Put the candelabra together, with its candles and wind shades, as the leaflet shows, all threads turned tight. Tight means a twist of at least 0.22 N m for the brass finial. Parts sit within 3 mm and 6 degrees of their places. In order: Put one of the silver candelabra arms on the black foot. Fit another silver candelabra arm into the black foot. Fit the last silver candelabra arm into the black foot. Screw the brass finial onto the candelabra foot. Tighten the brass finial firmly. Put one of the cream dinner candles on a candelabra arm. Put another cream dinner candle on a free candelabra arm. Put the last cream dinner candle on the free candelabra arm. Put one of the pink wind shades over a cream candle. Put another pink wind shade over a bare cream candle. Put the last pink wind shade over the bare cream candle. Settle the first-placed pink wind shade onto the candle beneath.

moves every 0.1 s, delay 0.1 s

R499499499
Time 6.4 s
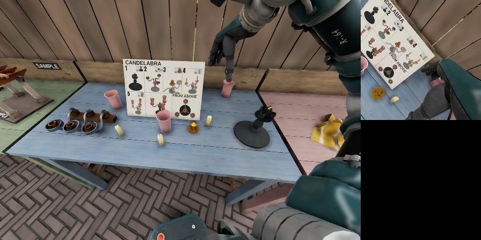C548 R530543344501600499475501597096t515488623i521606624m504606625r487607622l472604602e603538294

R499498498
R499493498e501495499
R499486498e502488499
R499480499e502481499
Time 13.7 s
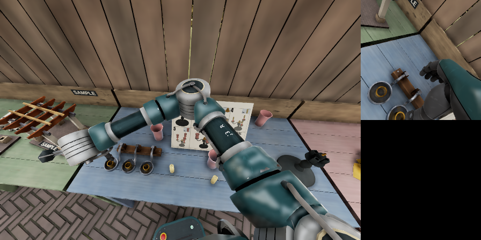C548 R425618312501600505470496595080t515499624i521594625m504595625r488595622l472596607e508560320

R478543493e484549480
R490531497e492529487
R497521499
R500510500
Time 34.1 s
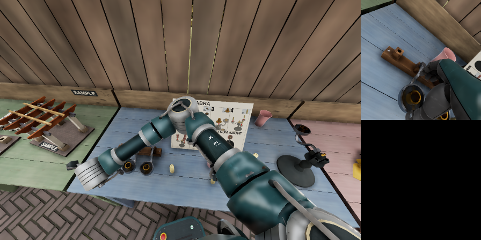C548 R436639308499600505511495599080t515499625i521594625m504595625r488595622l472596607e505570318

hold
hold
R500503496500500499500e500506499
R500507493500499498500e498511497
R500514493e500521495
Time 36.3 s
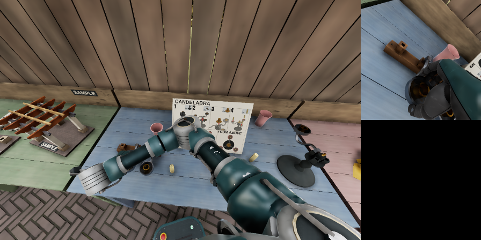C548 R436643306501600505510495599057t516513625i521585626m504586626r488580622l473581609e508587314

R515447509t504545485i499469494m500480496l500497500e512462518
R527442515500501500500e521442523
R538444520500502500500r501494499e534428524
R545448522500502500500
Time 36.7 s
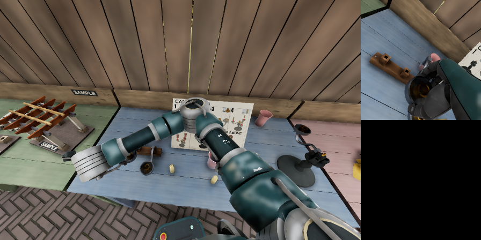C548 R444621311501600505510495599057t516512625i521584625m503584625r487577622l473579609e513572320

R551454522500502500500t502547484m501482496
R555457521500503500500e556414500
R558461519500503500500e560412492
R561460518500504499500e569440487
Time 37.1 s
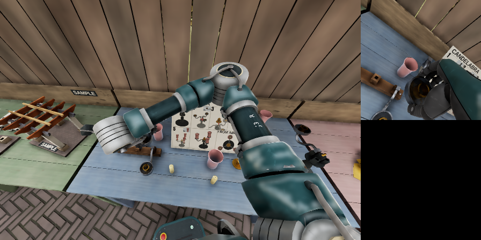C548 R468602321501600506514494599057t517512625i521584625m503584625r488577621l473578609e539536324

R563466515499504499500e576477486
R563470514499504499500e574489481
R564472511500504499500e575495475
R565473508500504500500e574500467
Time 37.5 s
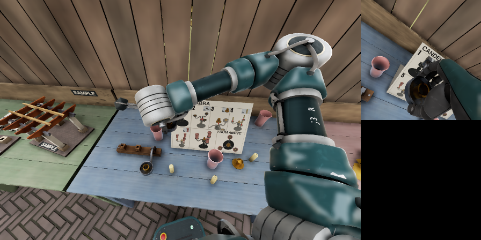C548 R491590327501600504519496598057t517512625i521584625m503584625r488577621l473578609e562530319

R566476505500505500500e573507461
R567478502500505499500t501547484i499471494e569512455
R568481499500505499500e564518449
R568482497500506499500
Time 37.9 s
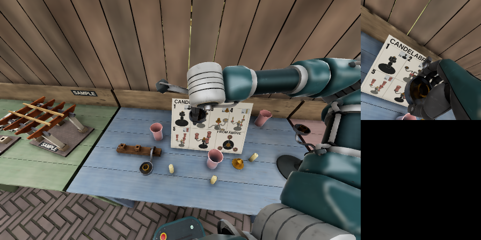C548 R519580330501600504525496597057t516512625i521584625m503584625r488577621l473578609e592532304

R569485493500507500500
R569487490500507500500
R569490487500508499500
R568493484500508499500
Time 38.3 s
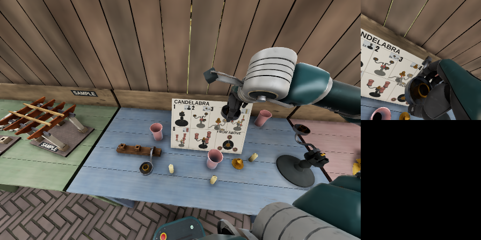C548 R548575328501600503534496594057t516512625i521584625m503584625r488577621l473578609e614544280

R568497481500509499500
R568500478500510500500
R566504475499511500500
R564508472499511500500e500531431
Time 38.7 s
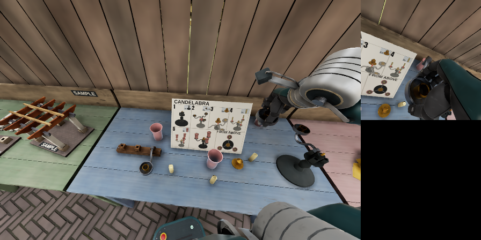C548 R576574320501600503546497589057t516512625i521584625m503584625r488577621l473578609e622562254

R562513469499513499500e495514424
R561518467500514499500t501547484m502482496e488504420
R556525466500515499500e482507428
R551533466500517500500e477514440
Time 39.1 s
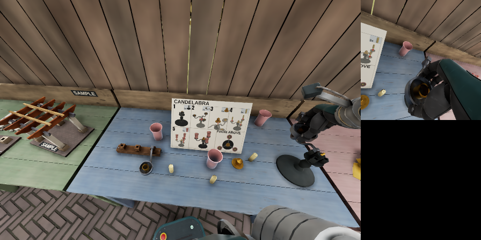C547 R602580308501600501562498579057t515512625i521583625m504584625r488577621l473578609e620570225

R542544469499519500500e477515451
R534551474499520500500e478514461
R521552483499518500500e485509475
R511546491500515501500e491506488
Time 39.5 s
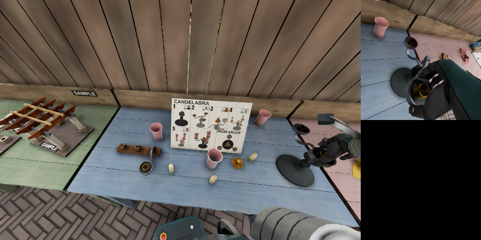C547 R621602295500600500582500557057t513511624i522583625m504584625r488578621l473578609e610576201

R503534496500511500500e496505496
R500520499500506500500e498504500
R498509501e500501501
R499502501500501500500t504548484m500482496e501500501
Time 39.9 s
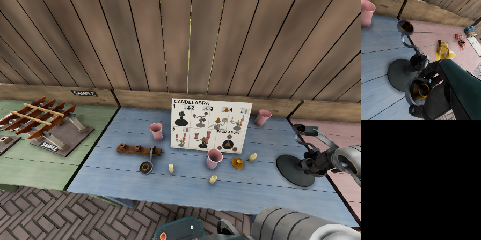C547 R622612294500600500588500548057t513511624i522583625m504584625r488578621l473578609e608577199

Re501500501
hold
hold
Rt505548484
R498499501
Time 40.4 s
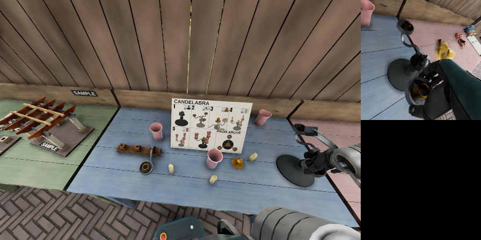C547 R622612294500600500588500548057t514512624i521583625m504584625r488578621l473578609e609577199

R497499502
hold
hold
hold
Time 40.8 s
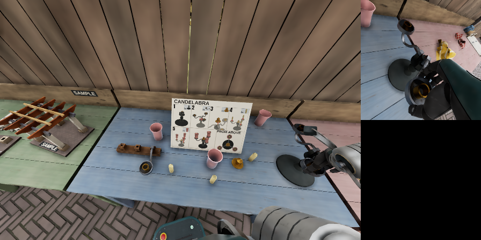C547 R622612294500600500588500548057t515512624i521583625m504584625r488577621l473578609e609577200

R498500501500500499500
R498502502501501498500
R497503503501502498500e503494501
R498504502e503490501
R498505501500501499500e503489500
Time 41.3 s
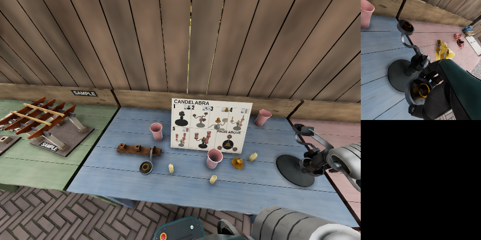C547 R621613295502600501589498546057t515512624i521583625m504584625r488577621l473578609e610575200

R499505500e501493499
R499505500e501494499
R499505500e501493499
R498506500t505548484r500495500e502491500
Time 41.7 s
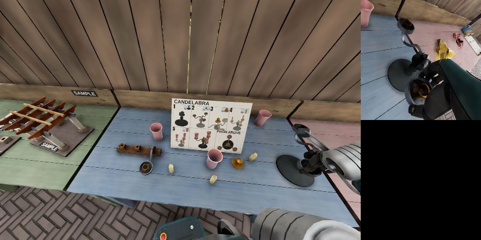C547 R621616295502600501589498546057t515512624i521583625m504584625r488577621l473578609e610572200

R499505500e501494500
R499505501e501496500
R499505500e501494500
R498506500e502493501
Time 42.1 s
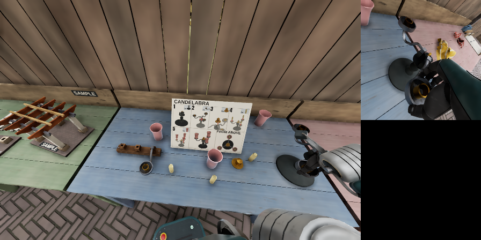C547 R621618295502600501589498546057t515512625i521583625m504584625r487577622l473578609e611570200

R498505500e502494501
R499504500e502494501
Re501496501
hold
